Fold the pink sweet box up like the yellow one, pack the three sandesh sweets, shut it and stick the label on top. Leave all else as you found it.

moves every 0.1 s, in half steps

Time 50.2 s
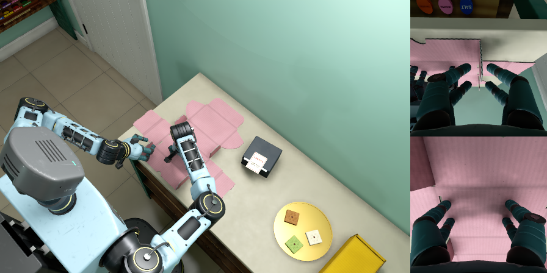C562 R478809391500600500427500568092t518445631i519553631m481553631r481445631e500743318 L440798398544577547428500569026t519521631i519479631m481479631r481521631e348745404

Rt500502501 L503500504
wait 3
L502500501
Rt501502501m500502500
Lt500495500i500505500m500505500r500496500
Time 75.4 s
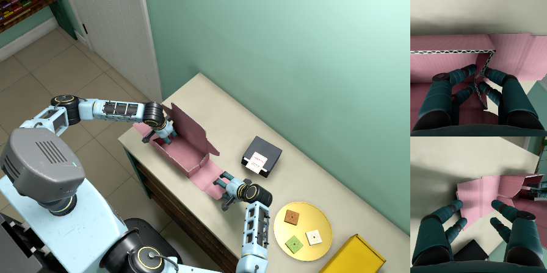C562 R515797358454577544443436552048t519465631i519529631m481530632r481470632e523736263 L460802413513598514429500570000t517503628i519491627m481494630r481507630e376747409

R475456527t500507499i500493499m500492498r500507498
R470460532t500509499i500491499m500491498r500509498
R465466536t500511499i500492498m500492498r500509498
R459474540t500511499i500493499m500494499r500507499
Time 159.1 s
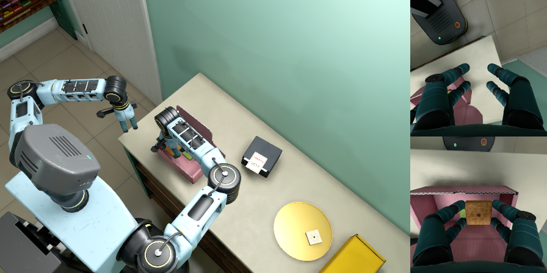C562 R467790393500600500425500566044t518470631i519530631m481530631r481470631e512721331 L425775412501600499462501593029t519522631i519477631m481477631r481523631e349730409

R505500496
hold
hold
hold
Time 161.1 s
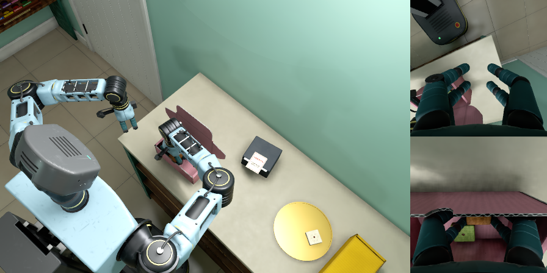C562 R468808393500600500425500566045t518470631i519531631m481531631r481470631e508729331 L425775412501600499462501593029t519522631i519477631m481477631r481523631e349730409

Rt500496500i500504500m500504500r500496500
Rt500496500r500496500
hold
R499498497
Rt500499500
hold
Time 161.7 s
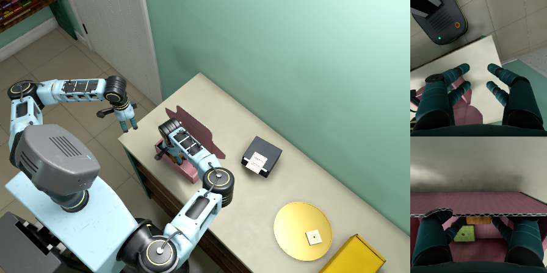C562 R468808393500600500425500566053t518466631i519535631m481534631r481466631e508729331 L425775412501600499462501593029t519522631i519477631m481477631r481523631e349730409

hold
R501486498
R501462498
R501438498
R499426497
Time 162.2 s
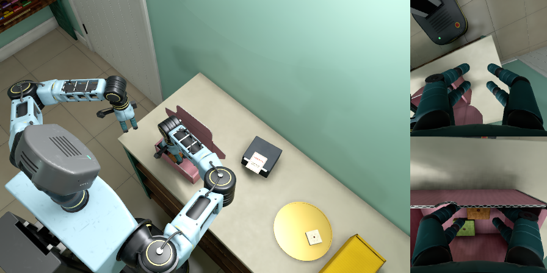C562 R468803393500600500425500566053t518466631i519535631m481534631r481466631e509727331 L425775412501600499462501593029t519522631i519477631m481477631r481523631e349730409

R500422496
R500422496
R518430482500502500500e526464489
R553448455498506499500e555468459
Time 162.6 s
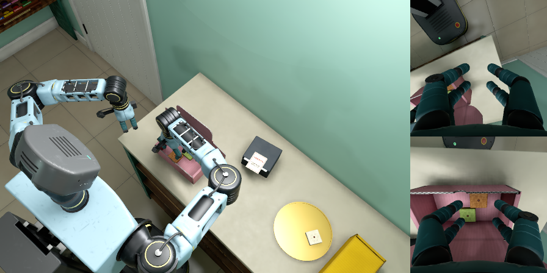C562 R468790392500600501425500566053t518466631i519535631m481534631r481466631e513721331 L425775412501600499462501593029t519522631i519477631m481477631r481523631e349730409

R586466430498510499500e576476431
R603476414500512500500e584480411
R608480409499514502500e578484401
R606486409499516502500e571484393
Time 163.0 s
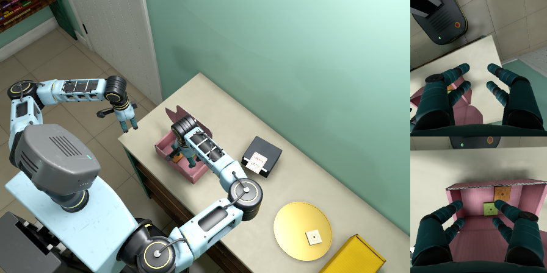C562 R484784380500600501430499571053t518466631i519535631m481534631r481466631e527717316 L426775412501600499462501593029t519522631i519477631m481477631r481523631e349730409

R604492408497518501500
R605498406498518499500
R605500406498518499500
R605502406498520499500
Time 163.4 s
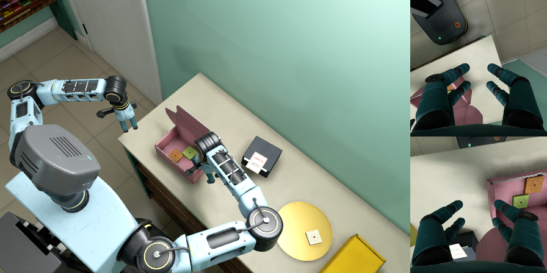C562 R500783366500600501436499577053t518465631i519535631m481534631r481466631e536715296 L425775412501600499462501593029t519522631i519477631m481477631r481523631e349730409

R608504409498520499500
R612506414498518499500e511486393
R617506423498516499500
R620506429498514499500
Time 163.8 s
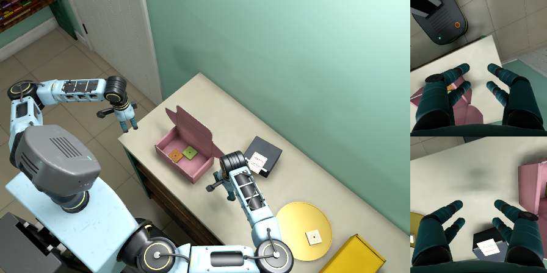C562 R522784350500600501446499584053t518466631i519535631m481534631r481466631e539713276 L426775412501600499462501593029t519522631i519477631m481477631r481523631e349730409

R622508435498514499500
R623508437498514499500
R623508440498514499500
R623508440498514499500
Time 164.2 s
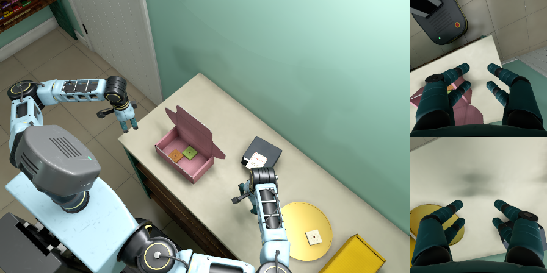C562 R543785339499600500454499589053t518465631i519535631m481534631r481466631e538713264 L426775412501600499462501593029t519522631i519477631m481477631r481523631e349730409

R624508438499514497500
R622506439501514498500
R622506439501514498500e498494490
R622508439499514497500
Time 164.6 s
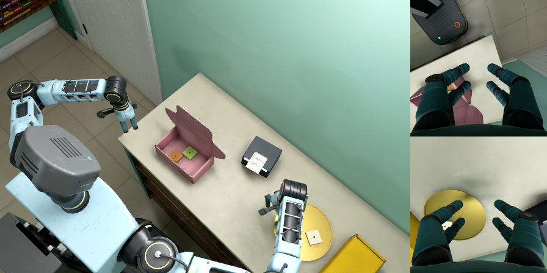C562 R562787330499600500460499592053t518466631i519535631m481534631r481466631e536712260 L426775412501600499462501593029t519522631i519477631m481477631r481523631e349730409

R623510440499514497500
R622512439499514497500
R620522443499514497500
R614536444499516497500
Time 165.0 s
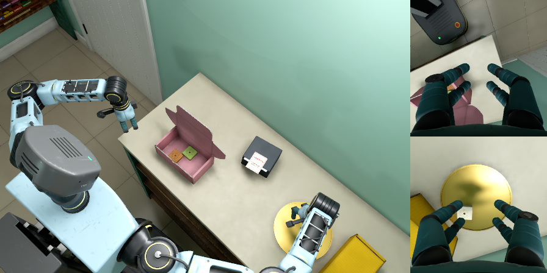C562 R586789318499600500469499595053t518466631i519535631m481534631r481466631e537713263 L426775412501600499462501593029t519522631i519477631m481477631r481523631e349730409

R591540455499514497500
R552526473499510497500
hold
hold
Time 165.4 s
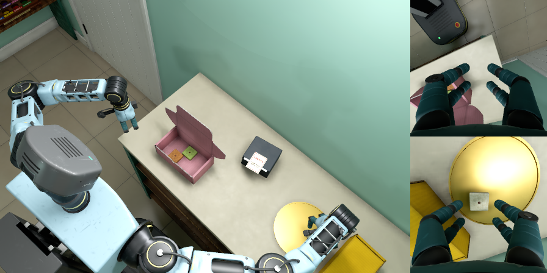C562 R598795312499600500475500597053t518465631i519535631m481534631r481466631e538717270 L426775412501600499462501593029t519522631i519477631m481477631r481523631e349730409

R497498501
hold
hold
hold
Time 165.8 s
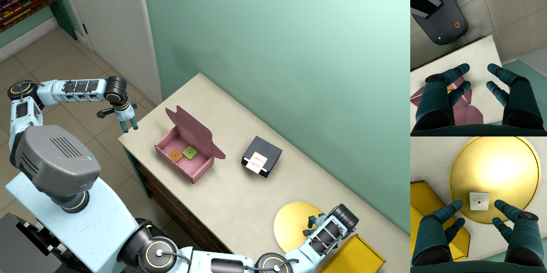C562 R598795312500600500475500597053t518465631i519535631m481534631r481466631e538717270 L426775411501600499462501593029t519522631i519477631m481477631r481523631e349730409

hold
hold
R495498502
hold
hold
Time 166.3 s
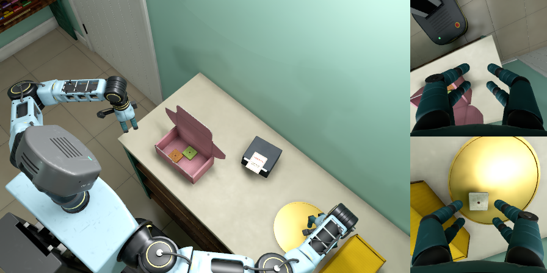C562 R598795313500600500475500597053t518465631i519535631m481534631r481466631e538717270 L426775412501600499462501593029t519522631i519477631m481477631r481523631e349730409

hold
hold
R496538498500502500500
R496572500500504500500
R496580500
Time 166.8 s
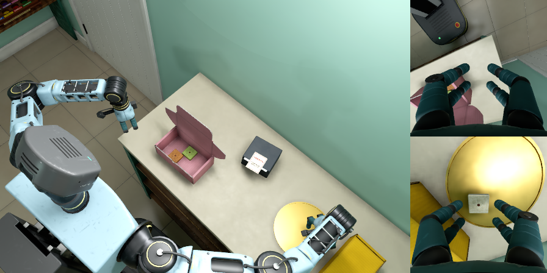C562 R598800313500600500476500597053t518465631i519535631m481534631r481466631e538719273 L426775411501600499462501593029t519522631i519477631m481477631r481523631e349730409

R496556500
R496528498
hold
hold
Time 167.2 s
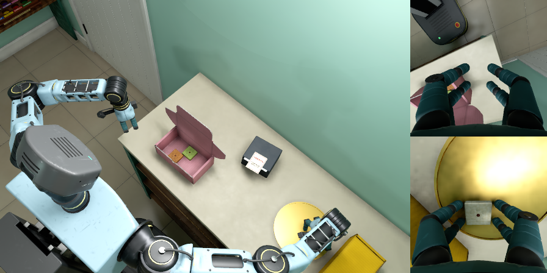C562 R598808313500600500477500597053t518465631i519535631m481534631r481466631e537723276 L426775412501600499462501593029t519522631i519477631m481477631r481523631e349730409

hold
hold
Rt500505500i500495500m500495500r500505500
hold
R498496499t500505500i500495500m500495500r500505500
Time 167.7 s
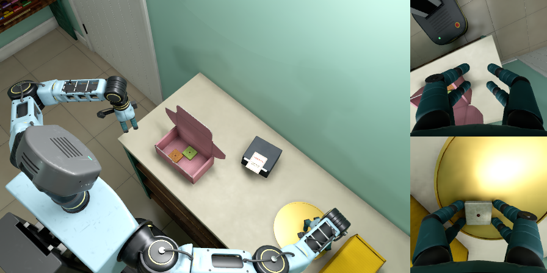C562 R598808313500600500477500597047t518469631i519532631m481531631r481468631e537723276 L426775412501600499462501593029t519522631i519477631m481477631r481523631e349730409

Rt500502500i500494500m500499500r500505500
Rt500503500i500495499m500495499r500505499
Ri500495499m500494499
Rt500503499
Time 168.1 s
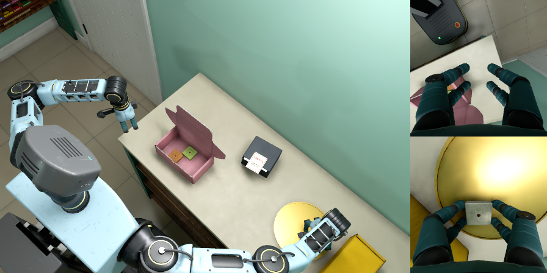C562 R598808313500600500477500597044t518470631i519530631m481530631r481470631e537723276 L426775412501600499462501593029t519522631i519477631m481477631r481523631e349730409

hold
hold
hold
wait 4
R498494499
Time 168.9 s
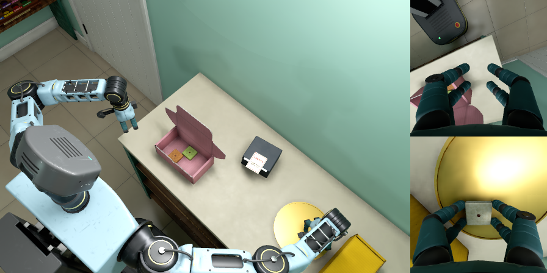C562 R598808313500600500477500597044t518470631i519530631m481530631r481470631e537723276 L426775412501600499462501593029t519522631i519477631m481477631r481523631e349730409

R498474499
R497448501e506470485
R488414505500496500500
R475392509500490500500
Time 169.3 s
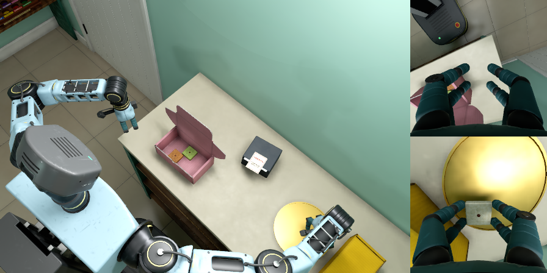C562 R597798314500600500476500597044t518470631i519530631m481530631r481470631e538719272 L426775412501600499462501593029t519522631i519477631m481477631r481523631e349730409

R446398522500486500500
R419420535500484500500
R396452548500484500500
R384476555501484503500
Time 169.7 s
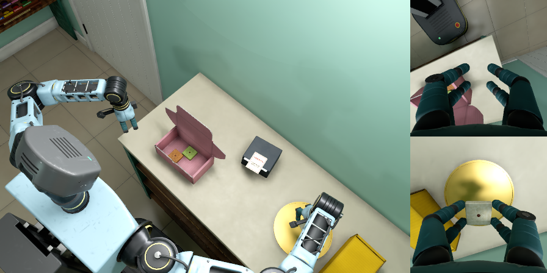C562 R584785320501600500467501594044t518470631i519530631m481530631r481470631e537712262 L426775411501600499462501593029t519522631i519477631m481477631r481523631e349730409

R377490558501486503500
R376496557501486503500
R376496557499486502500e502496505
R376496557499486502500e505492516
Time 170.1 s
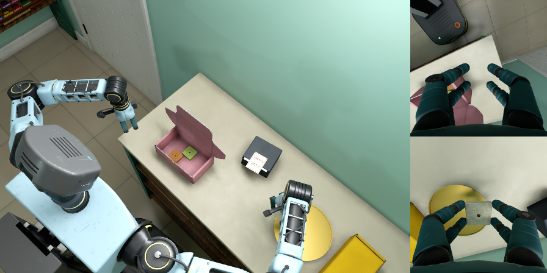C562 R563785330501600500460501591044t518470631i519530631m481530631r481470631e536712259 L426775412501600499462501593029t519522631i519477631m481477631r481523631e349730409

R375496559501486503500e507496526
R373498558501486503500
R374498556501486503500
R374498556499486502500
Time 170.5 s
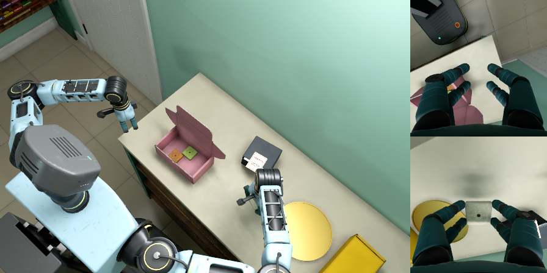C562 R545784338501600500453500588044t518470631i519530631m481530631r481470631e538712264 L426775412501600499462501593029t519522631i519477631m481477631r481523631e349730409

R376498557500484500500
R377498560502484501500
R380498562502484501500e504504583
R381498564501484503500
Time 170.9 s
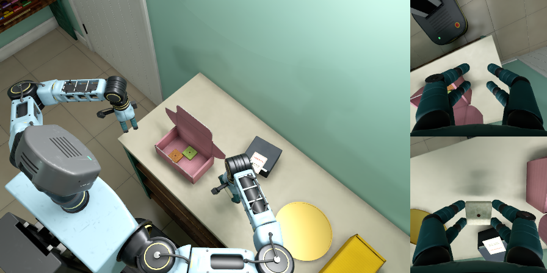C562 R521784350501600500444501583044t518470631i519530631m481530631r481470631e539713275 L426775412501600499462501593029t519522631i519477631m481477631r481523631e349730409

R385498569501482503500
R389498575501480503500
R392498579502480501500
R395498581502480501500
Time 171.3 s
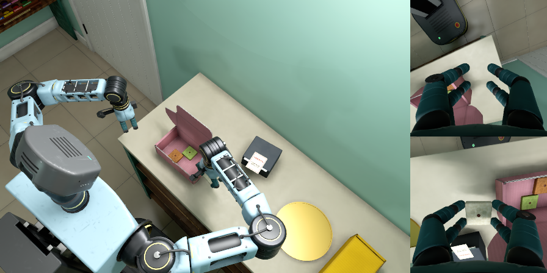C562 R502784364500600500435501576044t518470631i519530631m481530631r481470631e537715294 L426775412501600499462501593029t519522631i519477631m481477631r481523631e349730409

R395500581500480500500e455510617
R397506582502480501500e446510614
R403524578502482501500e439518606
R418542568502486501500e439528588
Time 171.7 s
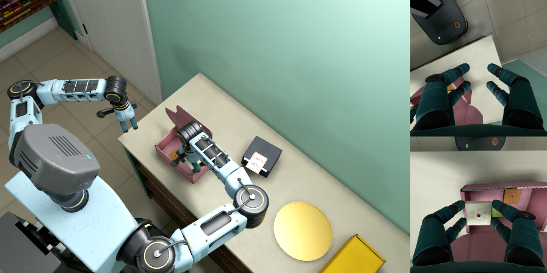C562 R484786378500600499427501568044t518470631i519530631m481530631r481470631e528717314 L425775412501600499462501593029t519522631i519477631m481477631r481523631e349729409

R446538544e459520553
R476520521502496501500e478514525
Re495504504
hold
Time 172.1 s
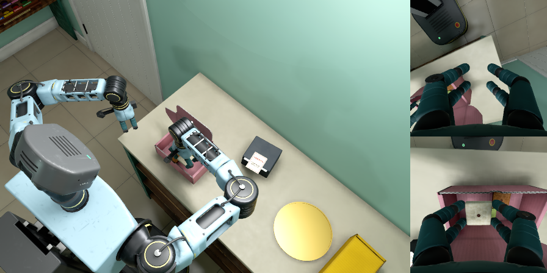C562 R479790382500600499425501566044t518470631i519530631m481530631r481470631e523720321 L425775412501600499462501593029t519522631i519477631m481477631r481523631e349730409

hold
hold
hold
R502500496
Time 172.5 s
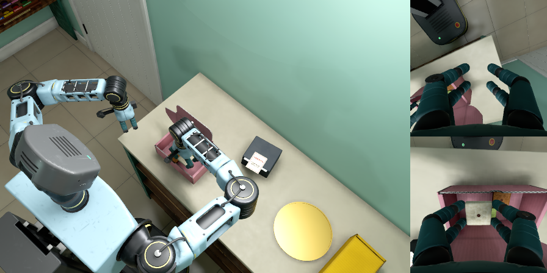C562 R480790382500600500425500566044t518470631i519530631m481530631r481470631e523720321 L425775412501600499462501593029t519522631i519477631m481477631r481523631e349730409

R503500495
hold
hold
hold
R501528498
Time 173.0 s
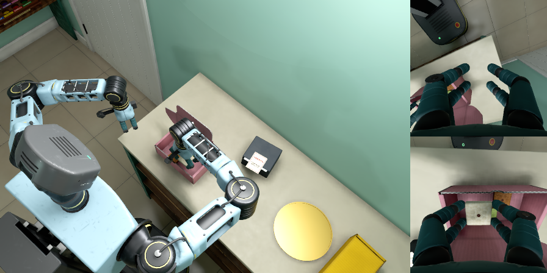C562 R480790382500600500425500566044t518470631i519530631m481530631r481470631e523720320 L425775412501600499462501593029t519522631i519477631m481477631r481523631e349730409

R501558498
R499580497
R499582497
R499562497
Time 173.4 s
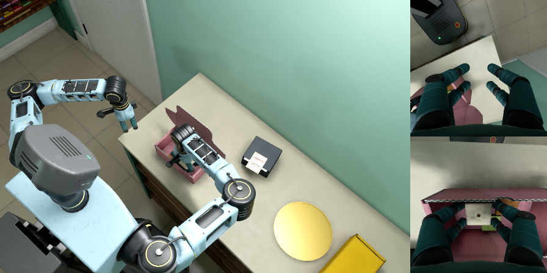C562 R480802382500600499425500566044t518470631i519530631m481530631r481470631e521725321 L425775412501600499462501593029t519522631i519477631m481477631r481523631e349730409

R502540496
R503520499
R503514499
hold
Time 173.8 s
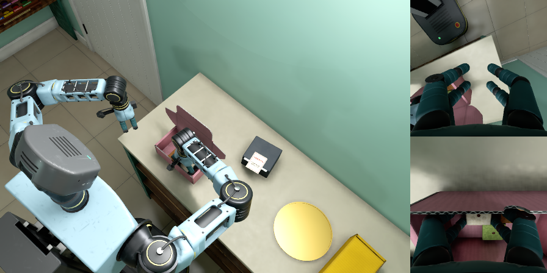C562 R480808382500600500425500566044t518470631i519530631m481530631r481470631e520728321 L425775412501600499462501593029t519522631i519477631m481477631r481523631e349730409

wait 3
Rt500501500i500498500m500498500r500502500
Rt500499500i500499500m500499500r500499500
Rt500498500i500502500m500502500r500498500
Rt500496500i500504500m500504500r500496500
